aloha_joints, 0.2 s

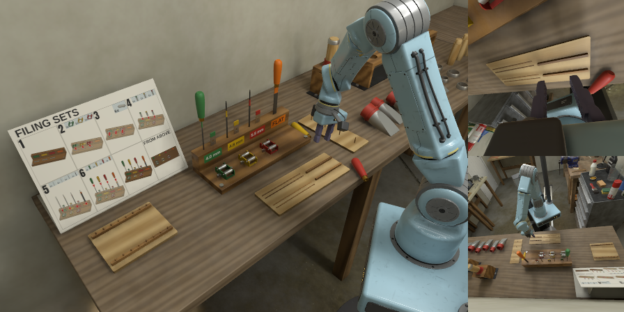R joints 9 26 -36 124 25 56 -52, 397 -202 115, 9 23 -97, -57 -79 -23, 35. Torso joints 478. Camera 260 765 819, 31 -71 -63, -92 -39 -1
[0.155, 0.462, -0.625, 2.156, 0.433, 0.970, -0.914, 0.48, 0.478]

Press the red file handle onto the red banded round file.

[0.187, 0.531, -0.669, 2.153, 0.354, 1.037, -0.851, 0.48, 0.477]
